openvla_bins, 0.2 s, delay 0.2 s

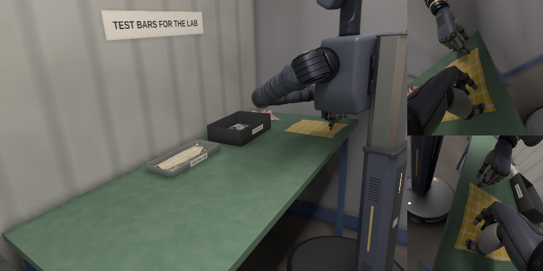R 772 -105 1622, 9 95 31, -81 25 -53, 21, tips 15 22 124, 15 71 125, 6 44 74, -10 40 66, -21 39 60. L 650 -50 1487, 9 95 31, -50 31 -81, 20, tips 15 -22 124, 15 -71 125, 6 -43 74, -10 -40 66, -21 -39 59. Base. Camera 530, -9 -95 -31

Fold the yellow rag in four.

129 138 132 128 128 128 56 128 128 128 128 128 128 128 128 128 128 128 128 128 128 128 130 138 133 128 128 128 52 128 128 128 128 128 128 128 128 128 128 128 128 128 128 128 128 128 128
